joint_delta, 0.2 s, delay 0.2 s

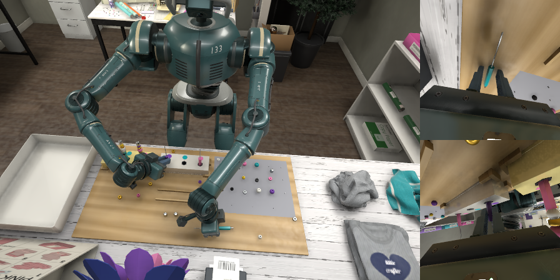R joints 71 34 -91 79 -51 93 70, 369 -109 877, -71 40 -58, -49 -87 0, 12. L joints 79 -1 -101 34 -98 84 -48, 596 104 823, -2 25 -97, -100 -8 0, 29. Torso joints 391. Base. Camera 886 74 1647, -64 -2 -77, -6 100 3

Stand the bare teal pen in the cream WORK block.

R499499499498499499499496 B500500500
